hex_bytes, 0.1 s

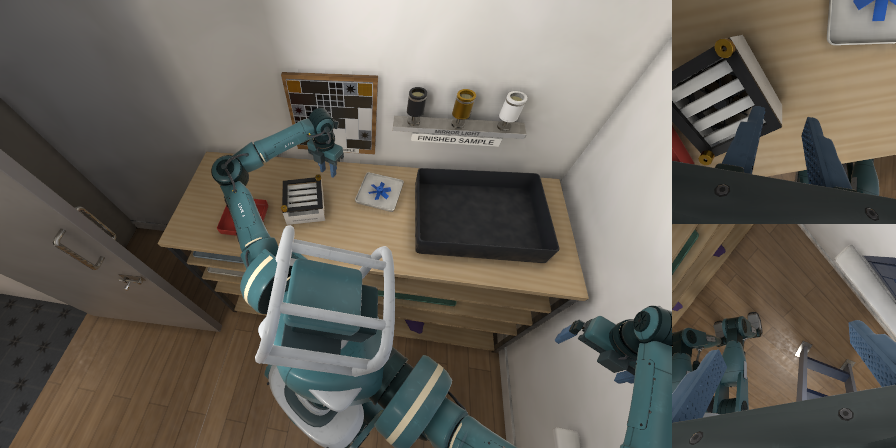R 484 772 143, 0 100 0, 75 0 -67, 110. L -87 844 771, 0 100 0, 81 0 -58, 35. Base. Camera 1055, -6 84 55, 100 7 0

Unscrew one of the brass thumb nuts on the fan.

8008008008008008000008386EF89D800800800AEF800800800
